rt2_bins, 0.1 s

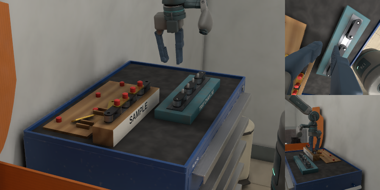R 503 -151 126, -8 -5 -100, -99 -6 9, 28. Base. Camera 176 1174 558, 29 -88 -38, -95 -32 1

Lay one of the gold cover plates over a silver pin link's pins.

0 144 145 127 126 132 135 176 128 128 128
